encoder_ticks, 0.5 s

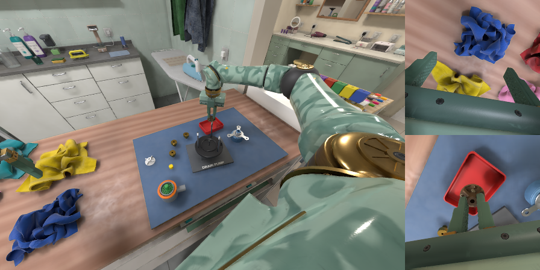R joints 93 61 -94 80 -121 98 42, 524 -435 93, 0 0 -100, -80 -60 0, 15. L joints 108 41 -95 91 135 -112 87, 525 222 206, 0 0 -100, 0 100 0, 110. Torso joints 327. Base. Head -40 46. Camera 132 -51 514, 54 -44 -72, -64 -77 0
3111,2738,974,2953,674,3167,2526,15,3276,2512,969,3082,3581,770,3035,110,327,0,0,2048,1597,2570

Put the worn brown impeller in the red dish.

3036,2720,984,2925,684,3088,2560,0,3276,2513,969,3083,3581,770,3035,110,327,0,0,2048,1597,2570
